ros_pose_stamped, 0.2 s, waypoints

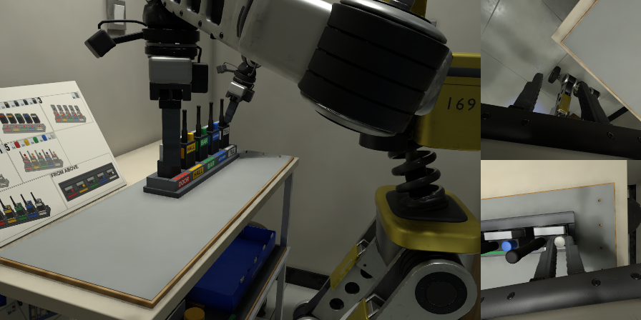R 446 -414 943, 35 -2 -94, -4 -100 0, 15. L 350 337 1039, 0 0 -100, 33 -94 0, 54. Base. Camera 165 825 1180, 18 -94 -28, -98 -20 4
right_pose: {position: {x: 0.4460, y: -0.4140, z: 0.9432}, orientation: {x: 0.984, y: -0.019, z: 0.177, w: 0.004}}
right_gripper: {position: 0.0146}
left_pose: {position: {x: 0.3499, y: 0.3366, z: 1.0392}, orientation: {x: 0.986, y: 0.169, z: 0.001, w: 0.002}}
left_gripper: {position: 0.0542}
base: {forward: 0.0000, left: 0.0000, turn_left: 0.000}

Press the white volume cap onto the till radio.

right_pose: {position: {x: 0.4460, y: -0.4140, z: 0.9322}, orientation: {x: 0.985, y: -0.019, z: 0.174, w: 0.004}}
right_gripper: {position: 0.0004}
left_pose: {position: {x: 0.3504, y: 0.3363, z: 1.0390}, orientation: {x: 0.986, y: 0.169, z: 0.001, w: 0.002}}
